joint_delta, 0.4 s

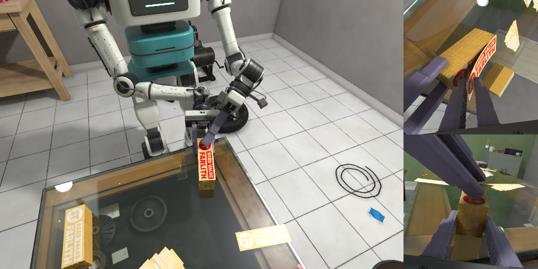R joints 25 -7 -68 70 -59 -83 -89, 559 8 22, 94 -30 -17, -31 -95 0, 45. L joints 28 10 -18 94 53 -74 83, 568 9 85, 37 -72 -58, 68 -21 70, 14. Torso joints 298. Camera 956 -150 572, -63 24 -73, 35 94 0

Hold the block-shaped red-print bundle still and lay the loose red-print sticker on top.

R500500501501501500498497 L473513505546500490514503
